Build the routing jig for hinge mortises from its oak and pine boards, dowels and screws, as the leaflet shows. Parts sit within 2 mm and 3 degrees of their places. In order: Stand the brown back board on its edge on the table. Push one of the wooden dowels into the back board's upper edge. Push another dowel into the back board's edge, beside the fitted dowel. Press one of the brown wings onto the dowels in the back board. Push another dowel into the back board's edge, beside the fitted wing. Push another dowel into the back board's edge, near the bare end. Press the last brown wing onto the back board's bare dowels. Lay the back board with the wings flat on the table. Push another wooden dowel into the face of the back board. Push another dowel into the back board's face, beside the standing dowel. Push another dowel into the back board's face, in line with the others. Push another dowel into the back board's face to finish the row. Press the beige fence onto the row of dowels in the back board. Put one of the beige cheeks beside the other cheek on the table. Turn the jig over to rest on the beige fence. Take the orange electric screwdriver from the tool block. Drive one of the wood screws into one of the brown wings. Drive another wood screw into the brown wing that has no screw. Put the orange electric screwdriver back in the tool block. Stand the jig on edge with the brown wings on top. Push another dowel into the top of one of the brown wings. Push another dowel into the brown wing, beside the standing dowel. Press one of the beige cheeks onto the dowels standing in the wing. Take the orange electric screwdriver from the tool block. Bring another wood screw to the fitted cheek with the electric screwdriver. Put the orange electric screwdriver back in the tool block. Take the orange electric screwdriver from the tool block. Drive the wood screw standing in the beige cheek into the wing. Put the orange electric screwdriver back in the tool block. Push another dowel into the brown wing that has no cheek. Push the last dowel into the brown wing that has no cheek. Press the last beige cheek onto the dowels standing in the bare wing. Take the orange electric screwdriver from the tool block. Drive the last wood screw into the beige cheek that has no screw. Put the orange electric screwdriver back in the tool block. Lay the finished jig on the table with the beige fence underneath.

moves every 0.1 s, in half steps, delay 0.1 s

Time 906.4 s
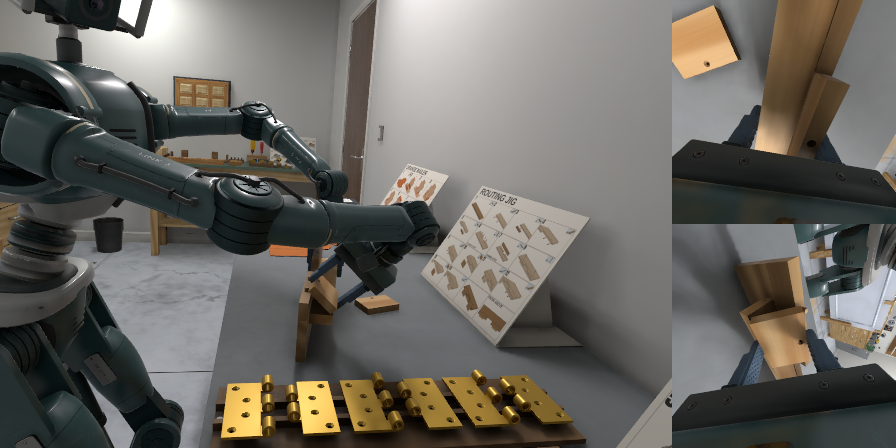C512 R498574444434570528428431502057e471529389 L497587503499600501400499503058e446500547

hold
hold
hold
hold
hold
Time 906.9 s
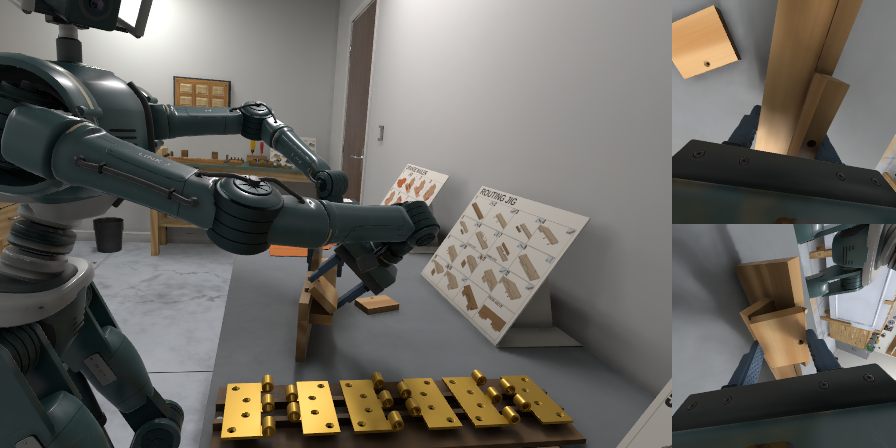C512 R498574444434570528428431502057e471529389 L497587503499600501400499503058e446500547

hold
hold
hold
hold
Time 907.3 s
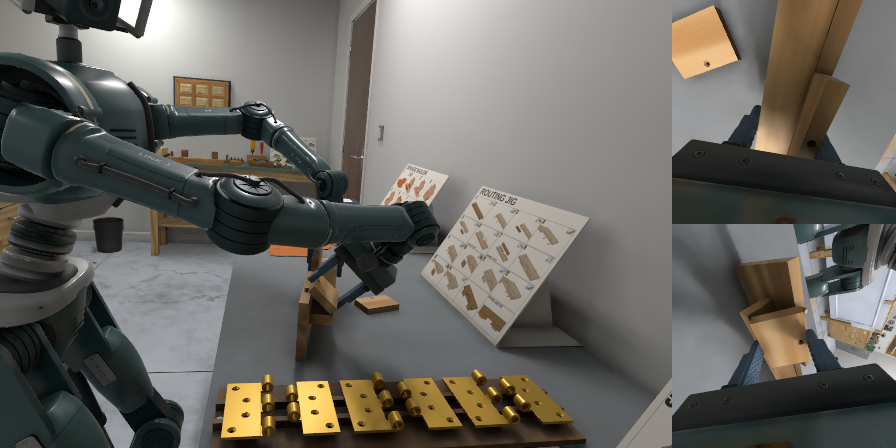C512 R498574444434570528428431502057e471529389 L497587503499600501400499503058e446500547

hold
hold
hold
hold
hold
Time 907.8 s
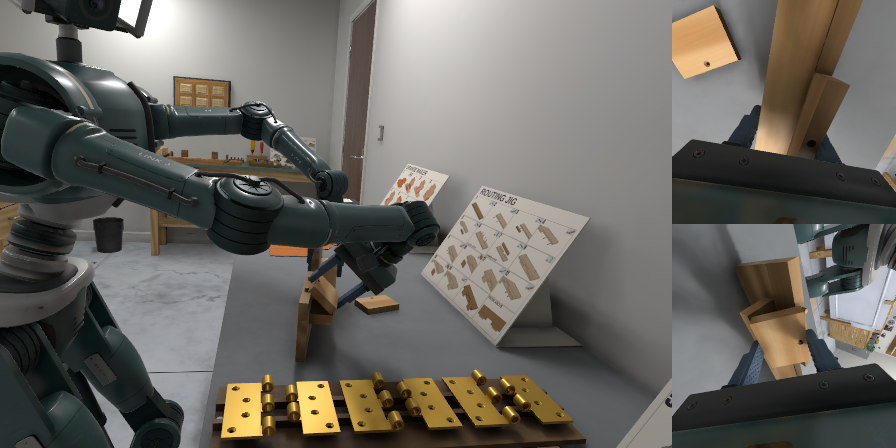C512 R498574444434570528428431502057e471529389 L497587503499600501400499503058e446500547

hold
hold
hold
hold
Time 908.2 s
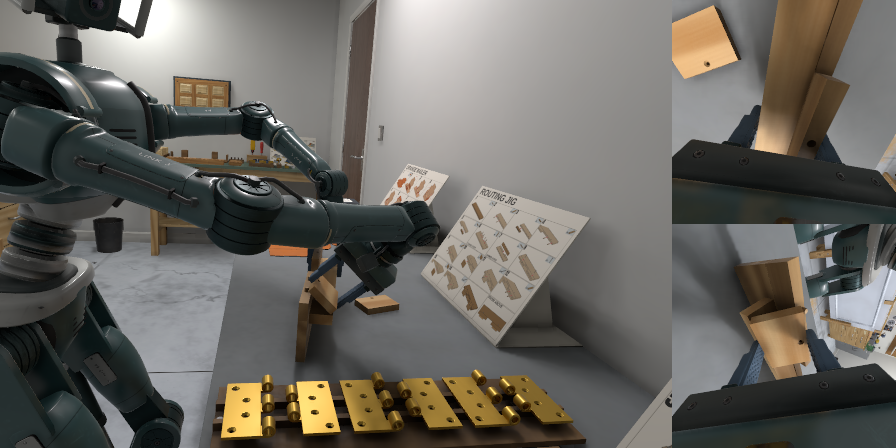C512 R498574444434570528428431502057e471529389 L497587503499600501400499503058e446500547

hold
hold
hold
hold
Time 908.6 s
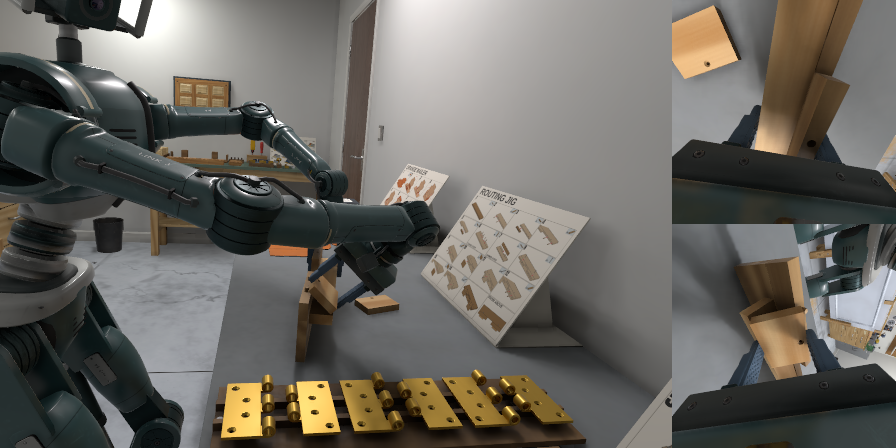C512 R498574444434570528428431502057e471529389 L497587503499600501400499503058e446500547

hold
R514486501
R528474500501500497500
R528476497501500486500
R522486494501500474500
